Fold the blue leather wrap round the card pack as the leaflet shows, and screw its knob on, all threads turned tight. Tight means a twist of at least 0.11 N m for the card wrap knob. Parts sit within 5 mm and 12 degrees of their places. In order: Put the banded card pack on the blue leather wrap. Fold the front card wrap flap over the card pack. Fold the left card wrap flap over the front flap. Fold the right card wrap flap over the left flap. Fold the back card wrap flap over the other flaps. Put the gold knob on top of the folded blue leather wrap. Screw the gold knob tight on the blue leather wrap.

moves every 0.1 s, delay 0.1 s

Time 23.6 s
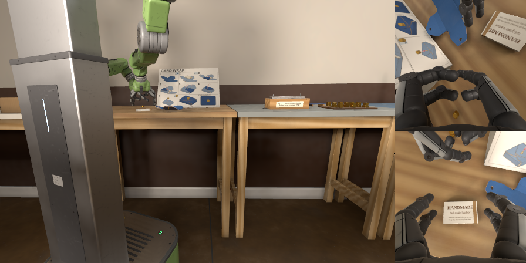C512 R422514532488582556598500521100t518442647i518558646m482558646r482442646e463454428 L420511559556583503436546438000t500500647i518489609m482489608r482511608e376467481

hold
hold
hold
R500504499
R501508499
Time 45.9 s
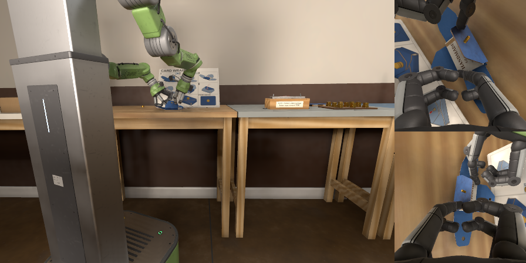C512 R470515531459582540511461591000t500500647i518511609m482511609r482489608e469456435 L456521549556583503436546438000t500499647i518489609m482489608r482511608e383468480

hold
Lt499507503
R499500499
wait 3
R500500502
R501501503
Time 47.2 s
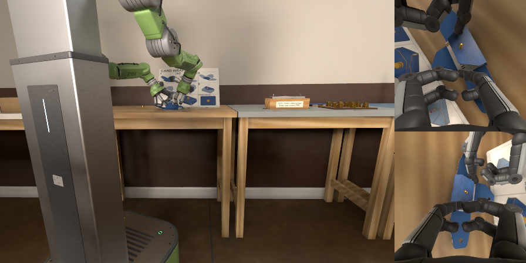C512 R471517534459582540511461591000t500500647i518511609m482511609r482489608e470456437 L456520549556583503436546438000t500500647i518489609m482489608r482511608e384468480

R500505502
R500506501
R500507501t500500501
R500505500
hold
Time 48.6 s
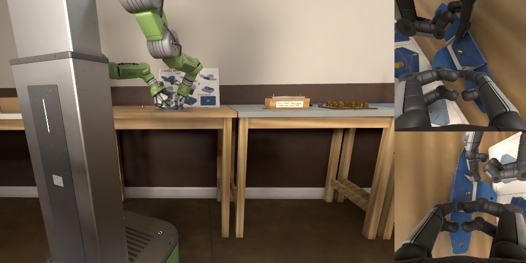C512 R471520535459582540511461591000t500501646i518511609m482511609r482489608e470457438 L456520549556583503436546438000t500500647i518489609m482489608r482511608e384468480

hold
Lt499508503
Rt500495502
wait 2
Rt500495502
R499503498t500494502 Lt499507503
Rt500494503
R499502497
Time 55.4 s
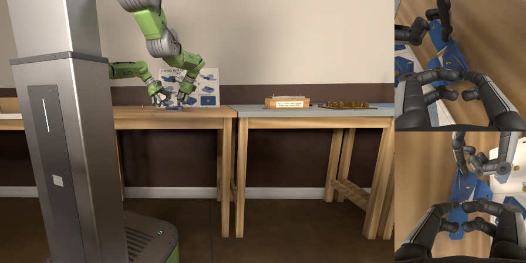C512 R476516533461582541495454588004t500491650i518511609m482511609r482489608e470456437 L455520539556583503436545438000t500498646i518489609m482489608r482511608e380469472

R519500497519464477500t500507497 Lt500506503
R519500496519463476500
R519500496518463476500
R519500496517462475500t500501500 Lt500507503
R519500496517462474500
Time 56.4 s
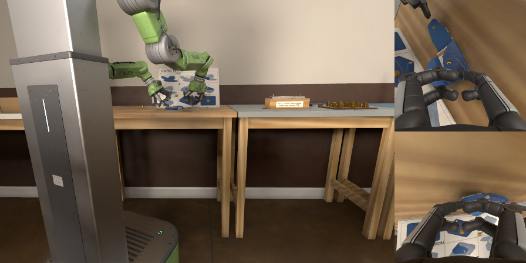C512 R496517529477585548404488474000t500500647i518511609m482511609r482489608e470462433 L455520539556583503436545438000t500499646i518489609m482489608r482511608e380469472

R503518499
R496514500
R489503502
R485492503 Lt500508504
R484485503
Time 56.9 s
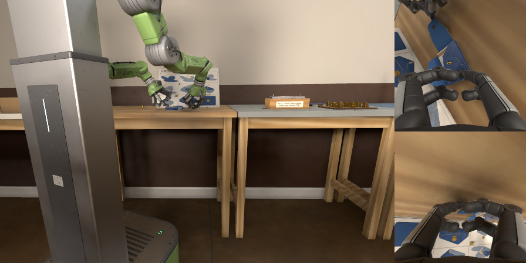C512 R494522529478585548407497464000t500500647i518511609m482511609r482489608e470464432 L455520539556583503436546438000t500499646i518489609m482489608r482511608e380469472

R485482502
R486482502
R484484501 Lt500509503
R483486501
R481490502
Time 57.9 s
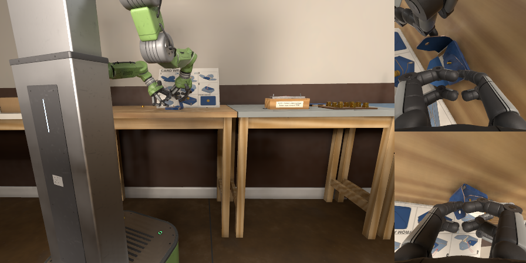C512 R475512532478585548407497464000t500500647i518511609m482511609r482489608e466462429 L455519539556583503436546438000t500500646i518489609m482489608r482511608e380469472

R494503500
hold
R499500499
hold
hold
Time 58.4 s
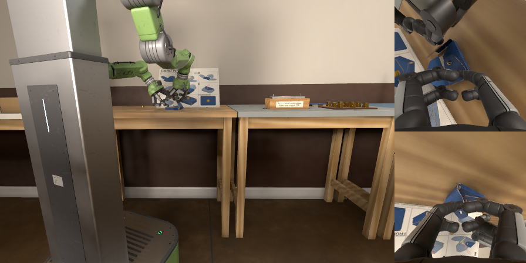C512 R473513533478585548407496464000t500500647i518511609m482511609r482489608e466463428 L455519539556583503436546438000t500500647i518489609m482489608r482511608e380469472

R496502501
R492504502
R492505502
R493506501
R495506501 Lt500510503
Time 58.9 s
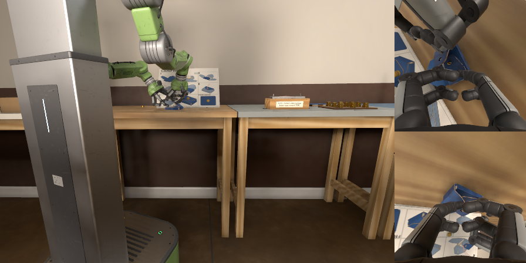C512 R470515534478585548407496464000t500500647i518511609m482511609r482489608e466463429 L455519539556583503436546438000t500500647i518489609m482489608r482511608e380469472

R496506500
R497507500
R498507499
R500505499
hold
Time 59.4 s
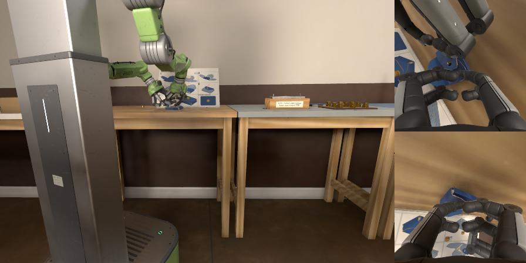C512 R469518534478585548407496464000t500500647i518511609m482511609r482489608e466463429 L455519539556583503436546438000t500500646i518489609m482489608r482511608e380469472

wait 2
R499502499 L499502498
R499503499 L499502497
R498503494t501498501 L497502493
R496502487 L496502487
R494503480 L494502481
R494503477 L493502477t499508504
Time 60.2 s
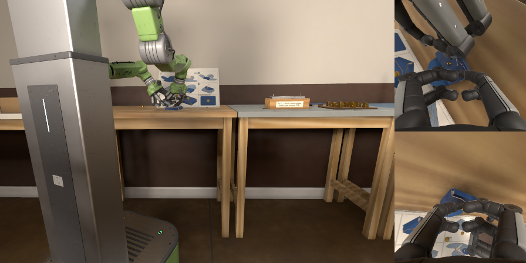C512 R468519532478585549407497464000t500501646i518511609m482511609r482489608e465464426 L455519537556583503436546438000t500501647i518489609m482489608r482511608e379469470

R494503479 L494503478
R496503483t502498501 L495503483
R498503490 L497503491
hold
hold
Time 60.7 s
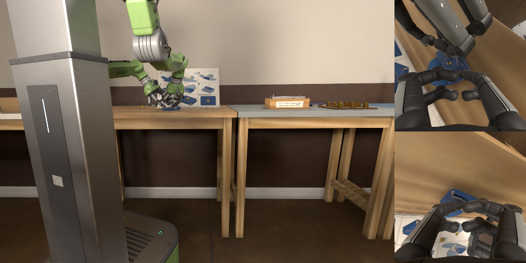C512 R466519524478584549407497464000t500500646i518511609m482511609r482489608e464463418 L452519529556583503436546438000t500500647i518489609m482489608r482511608e374469463

R507496500500498499500t502498502 L499502498
R515490504500493497500
R524491521502481494500t500499501 Lt500509502
R528496538505469491500t499501500 L499502499
R518500550507461489500t499501499 Lt500508502
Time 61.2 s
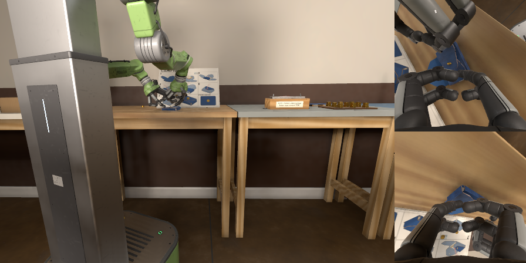C512 R472516527476585547412501452000t502498648i518511609m482511609r482489608e465463424 L452519528556583503436546438000t500501648i518489609m482489608r482511608e374469463

R503502553508459489500t499501499 Lt499506502
R491503550509461490500
R485505543509467492500 L499502499t499505502
R488512526506480495500 Lt499504502
R494517510
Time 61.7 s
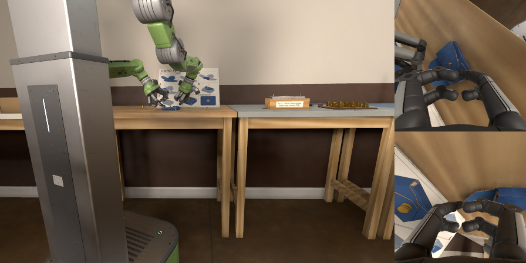C512 R474518551462585537460521411000t500500647i518511609m482511609r482489608e475459456 L452519528556583503436545438000t500502647i518489609m482489608r482511608e374469463

R496513496501499499500 Lt499504502
R497503491
R498497491 Lt499504501
R498495494 Lt500504501
R498493493
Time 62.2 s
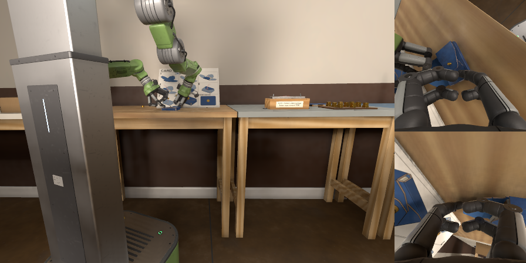C512 R471522553461585536472526408000t500500647i518511609m482511609r482489608e475459457 L452519528556583503436545438000t500501647i518489609m482489608r482511608e374469463

R497492490
R498486488 Lt500503501
R498482485
R498481482 Lt499503502
R498484479
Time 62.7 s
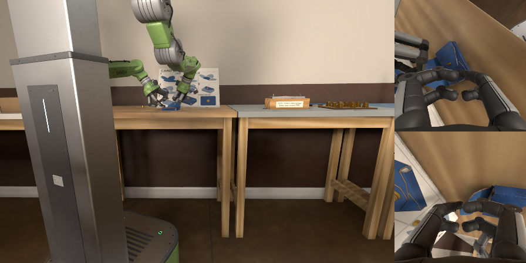C512 R470516548461585536471526408000t500500647i518511609m482511609r482489608e473461451 L452519528556583503436545438000t500501647i518489609m482489608r482511608e374469463

R497490476 Lt499503502
R497496476 Lt500503501
R499501480
R500504485 Lt500503501
R500503492
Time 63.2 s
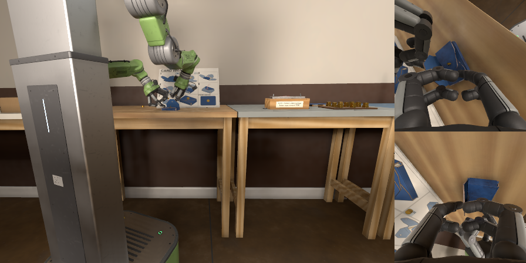C512 R469512536461585536471526408000t500500647i518511609m482511609r482489608e470462440 L452519528556583503436545438000t500500647i518489609m482489608r482511608e374469463

hold
R499500499
hold
hold
R499501497
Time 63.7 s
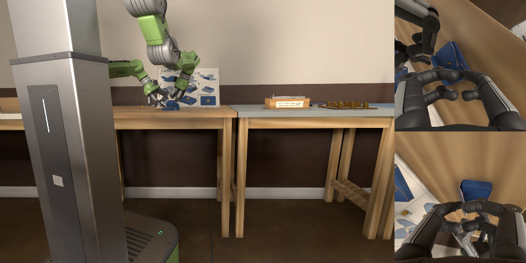C512 R469513534461585536472526408000t500500647i518511609m482511609r482489608e470463439 L452519528556583503436545438000t500500647i518489609m482489608r482511608e374469463

R499502495500499500500
R499503494 Lt500502501
R498504494
R498504495
R499504495
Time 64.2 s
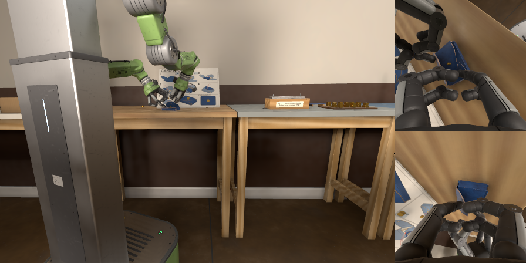C512 R468514532460585535472526407000t500500647i518511609m482511609r482489608e469463437 L452519528556583503436545438000t500500647i518489609m482489608r482511608e374469463

R499505496
R499507496
R499507497
R499506498
R500504499
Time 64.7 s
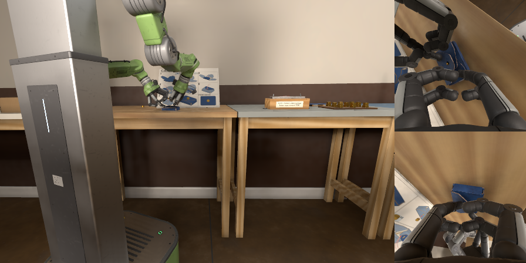C512 R468517531460585535472526407000t500500647i518511609m482511609r482489608e469464435 L452519528556583503436545438000t500500647i518489609m482489608r482511608e374469463

hold
hold
R499494497 L499492501
R499487495t501500501 L496483504
R498482492 L490475513t500500499e504500508
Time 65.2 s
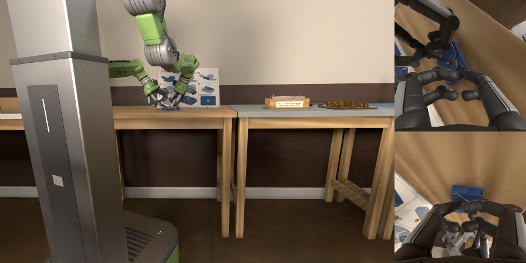C512 R468517530460585535472526407000t500500647i518511609m482511609r482489608e468464435 L452518528556583502436545438000t500501647i518489609m482489608r482511608e374469463

R497483489 L483472520t500498499e506500512
R497489492 L483474521e506498514
L486481516e505497512
L492489509e503498508
Le501499503
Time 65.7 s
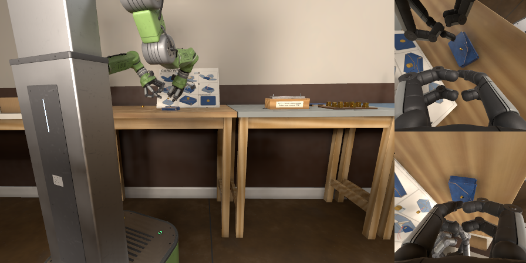C512 R467511527461585536472526407000t501500647i518511609m482511609r482489608e467463432 L445506537556583503436545438000t500500647i518489609m482489608r482511608e377468468

hold
hold
hold
hold
Lt501504502i500499504m500499504r500501504
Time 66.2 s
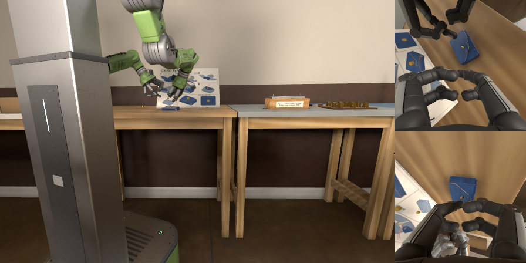C512 R467511527460585535472526407000t501500647i518511609m482511609r482489608e467463432 L444505538556583503436545438000t500500647i518489609m482489608r482511608e377468468

Lt505522507i500490521m500490521r500510521
Lt511547506i500467536m500467536r500533536
Lt513555501i500451532m500450532r500550532
Lt512548494i500449515m500449515r500551515
Lt507529493m500468502r500532502
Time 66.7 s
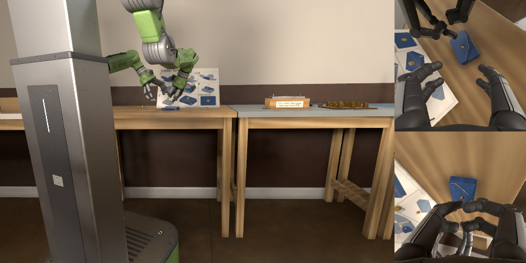C512 R467511527460585535472526407000t501500647i518511609m482511609r482489608e467463432 L444505538556583503436545438087t512553653i518449648m482449647r482551647e377468468

Lt504514495i500485498m500485498r500515498
hold
Lt501502499
R505499498 L494500503497496502500t501494500i500506500m500506500r500494500
R515499494 L483500509492490505500t500488500i500512500m500512500r500488500
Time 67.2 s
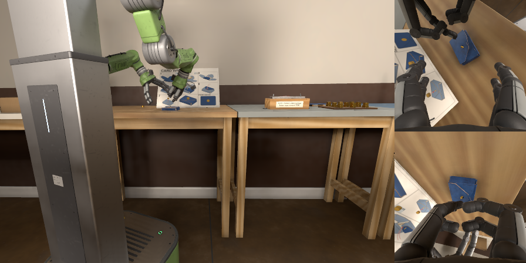C512 R467511527460585535472526407000t501500647i518511609m482511609r482489608e467463432 L444505538555583502436544437126t518573647i518427647m482426646r482574646e377468468

R526499489 L471499517488482508500t500488500i500512500m500512500r500488500
R538499485 L461499523484474512500t500491500i500511500m500511500r500489500
R544498482 L456500525483470514500t500494500i500511500m500511500r500489500
R546498482 L455500526484468515500t500496500i500511500m500512500r500488500
R542498484 L456500527485467515500t500495500i500511500m500511500r500489500
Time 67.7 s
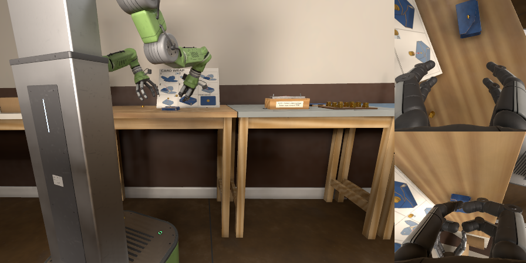C512 R485511520460584536472526407000t501500647i518511609m482511609r482489608e469462431 L426506550538592499464514408095t518557647i518446647m482446647r482554647e379465477

R532498488 L458500527487467515500t500494500i500511500m500512500r500488500
R520499492 L461500530489466516500t500492500i500511500m500512500r500488500e504488532
R508499496 L466500534491466517500t500491500i500511500m500512500r500488500e505487536
L474501540493465517500t500491500i500512500m500512500r500488500e508483542
L482501547495465518500t500491500i500512500m500512500r500488500e512478549
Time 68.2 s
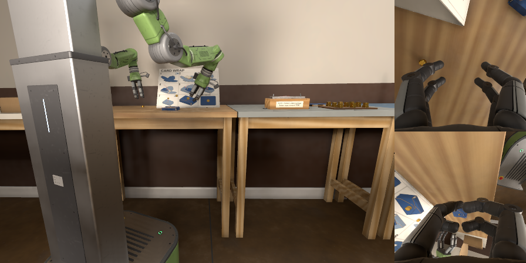C512 R497510515460585536472526407000t501500647i518511609m482511609r482489608e473462433 L405506567512599494524492403067t518546647i518462647m482463647r482537647e381458494

Re500501501 L490504546497468517500t500491500i500505500m500505500r500495500e514477549
R500500499 L496508540499472515500t500489500i500506500m500505500r500495500
L498514528501480510500t500488500
L499521514502491505500t500497499i500508498m500508498r500492498
L500520503t500489496i500519494m500519494r500481494
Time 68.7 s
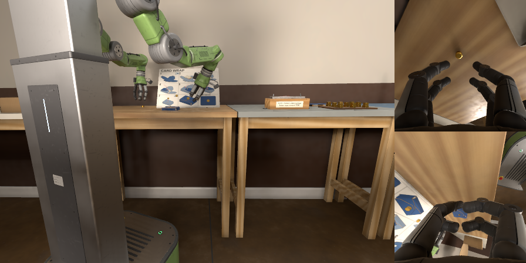C512 R497511515460585535472526407000t501500647i518511609m482511609r482489608e473462433 L401512587492599490568499427040t518529647i518473647m482473647r482527647e387446517

L500510499t500497500i500502500m500502500r500498500
Lt500491498i500507498m500507498r500493498
Lt500502502i500490503m500490503r500510503
hold
Li500492502
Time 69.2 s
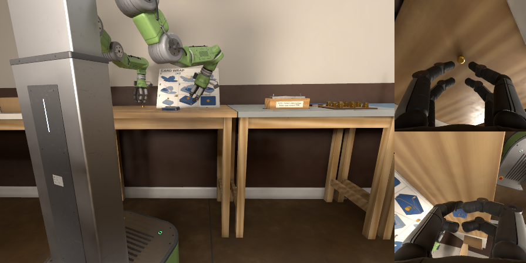C512 R497510515460585535472526407000t501500647i518511609m482511609r482489608e473462433 L401516587491599492568500427028t518524646i518479646m482480645r482520645e388447518

Re501495502 L500500499t500501500e501493502
L500503499
L500507499
L500510498
L500509499
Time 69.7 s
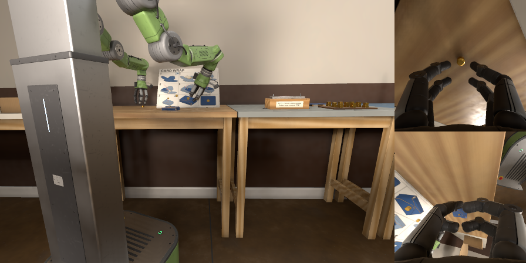C512 R497510515460585535472526407000t501500647i518511609m482511609r482489608e473461433 L401518587491599492568500427036t518526646i518474647m482474647r482526647e388445518

L500509499
L500508499
L500505498
hold
L500501498
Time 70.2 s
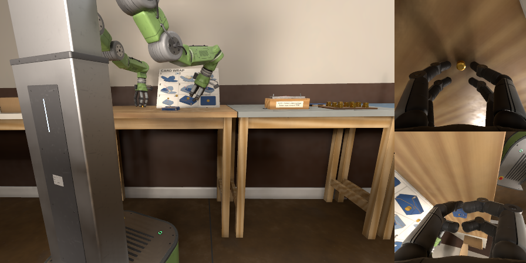C512 R497510515460585535472526407000t501500647i518511609m482511609r482489608e473461433 L401522587491599492568500427035t518526646i518474646m482474647r482526647e388446519

hold
hold
L499501498
L499501497
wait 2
Lt500498500i500502500m500503500r500497500
Lt500496500i500504500m500505500r500495500
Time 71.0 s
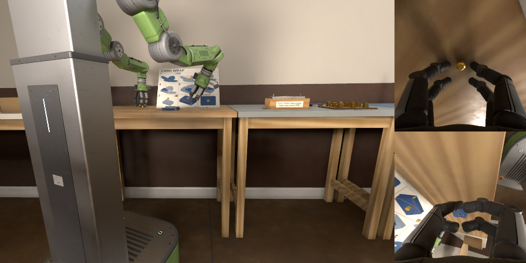C512 R497510515460585535472526407000t501500647i518511609m482511609r482489608e473461433 L401522587491599492568500427035t518526646i518474646m482474647r482526647e388446518

Lt500496500m500505500r500495500
Lt500496500i500504500m500505500r500495500
Lt500496500i500504500m500505500r500495500
Lt500496500i500504500m500505500r500495500
Lt500496500i500504500m500505500r500495500
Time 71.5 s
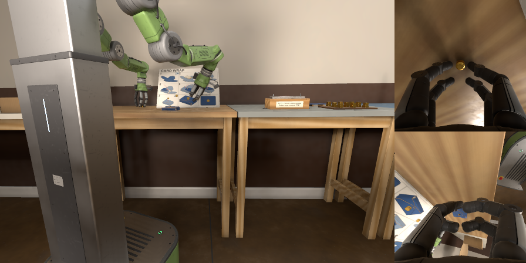C512 R497510515460585535472526407000t501500647i518511609m482511609r482489608e473461433 L401522587491599492568500427026t518520646i518478646m482482647r482518647e388446518

Lt500496500i500504500m500505500r500495500
Lt500496500i500504500m500505500r500495500
Lt500495500i500504500m500505500r500495500
Li500504500m500505500r500495500
Lt500495500i500504500m500505500r500494500
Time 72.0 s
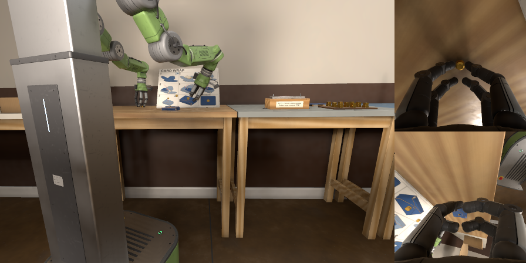C512 R497510515460585535472526407000t501500647i518511609m482511609r482489608e473461433 L401522587491599492568500427016t518515647i518483646m482489647r482511647e388446518

Lt500501500i500499500m500506500r500494500
Lt500498499i500503499m500503499r500498499
Lt500496498i500506498m500504497r500496497
L499498498
L499495498t500495499m500504498
L499490499
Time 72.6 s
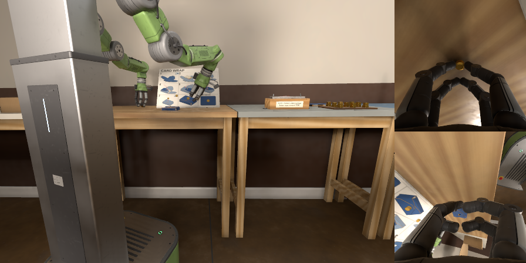C512 R497510515460585535472526407000t501500647i518511609m482511609r482489608e473461433 L401522587491599492568500427014t518514646i518484646m482493646r482506646e388446518

L500486499
L500484499
L500484499
L500489499
hold
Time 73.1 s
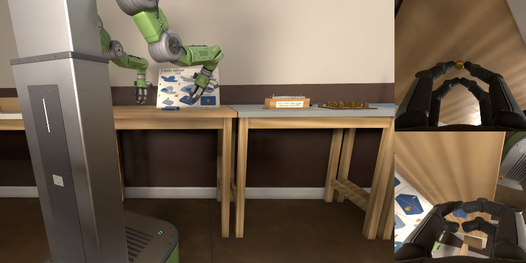C512 R497510515460585535472526407000t501500647i518511609m482511609r482489608e473461433 L401515587491599492568500427014t518514647i518484646m482494646r482507646e388445517

L499499499
hold
hold
hold
L500499498
hold
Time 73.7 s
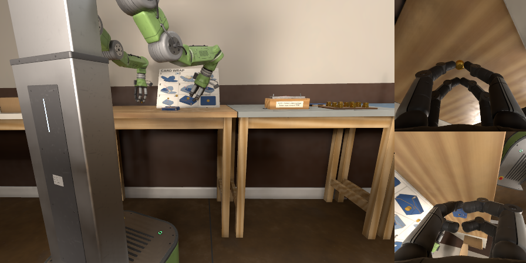C512 R497510515460585535472526407000t501500647i518511609m482511609r482489608e473461433 L401515587491599492568500427014t518514647i518484646m482494646r482507646e388445517

hold
hold
L504491487500504500500
L508482473500508500500
L512475462500511499500
L514472456500512499500
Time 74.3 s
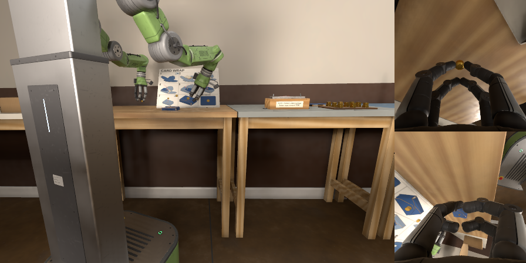C512 R497510515460585535472526407000t501500647i518511609m482511609r482489608e473461433 L403511582491599492564500423014t518514647i518484647m482494646r482507646e388448512

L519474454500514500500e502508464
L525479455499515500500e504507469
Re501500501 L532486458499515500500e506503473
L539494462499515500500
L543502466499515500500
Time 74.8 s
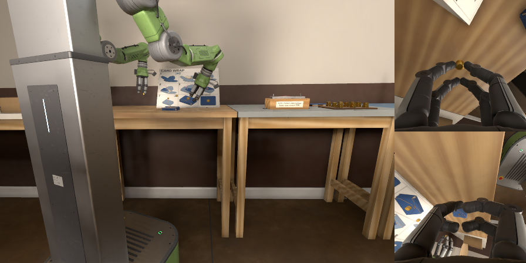C512 R497510515460585535472526407000t501500647i518511609m482511609r482489608e473461433 L414499559490599496542501409014t518514647i518484647m482494646r482507646e388452493

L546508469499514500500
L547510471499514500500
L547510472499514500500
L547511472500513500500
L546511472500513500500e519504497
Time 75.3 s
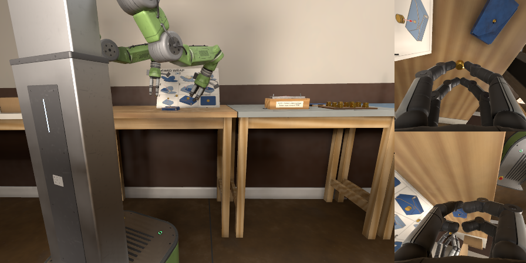C512 R497510515460585535472526407000t501500647i518511609m482511609r482489608e473461433 L435502544488599498519501402014t518514647i518484647m482494646r482507646e395453486

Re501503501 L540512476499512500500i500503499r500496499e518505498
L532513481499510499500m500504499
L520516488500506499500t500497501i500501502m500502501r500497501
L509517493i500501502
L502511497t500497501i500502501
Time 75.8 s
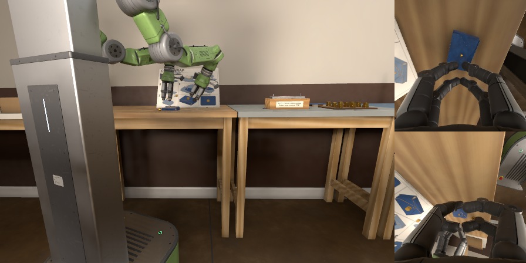C512 R497510515460585535472526407000t501500647i518511609m482511609r482489608e473461433 L457510531487599501498500400004t518509646i518489645m482493647r482507647e403455484

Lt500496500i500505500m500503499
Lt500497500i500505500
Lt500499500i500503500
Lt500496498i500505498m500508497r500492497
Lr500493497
